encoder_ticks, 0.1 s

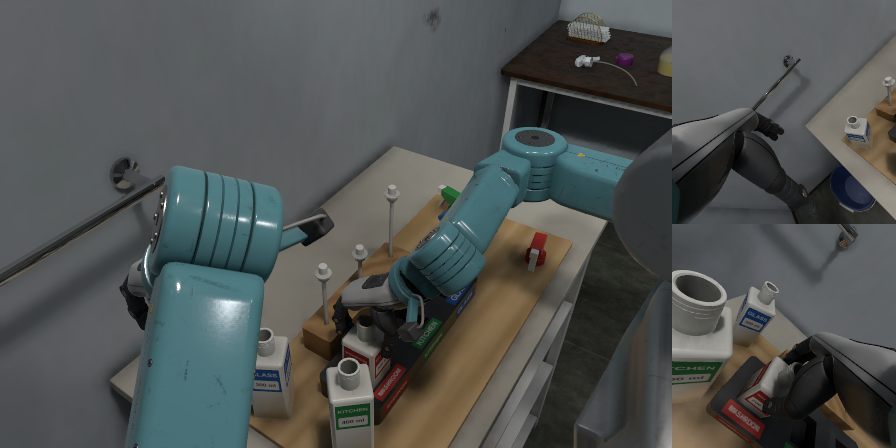R joints 99 8 -87 109 51 -95 93, 476 55 117, -1 3 -100, 100 9 -1, 49, tips 15 15 124, 21 78 126, 4 79 126. L joints 127 65 -69 110 89 -101 44, 476 317 358, 0 0 -100, -100 0 0, 96, tips 15 12 123, 21 -106 124, 4 -106 125. Torso joints 212. Base. Camera 135 484 764, 53 -58 -62, -76 -65 -4
3178,2135,1062,3283,2633,964,3111,49,15,15,124,21,78,126,4,79,126,3496,2788,1258,3303,3055,902,2551,96,15,12,123,21,-106,124,4,-106,125,212,0,0,2048

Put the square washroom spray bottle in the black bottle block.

3167,2135,1052,3283,2619,971,3115,33,16,49,116,21,57,121,4,65,122,3496,2788,1258,3303,3055,902,2552,96,15,12,123,21,-106,124,4,-106,125,212,0,0,2048
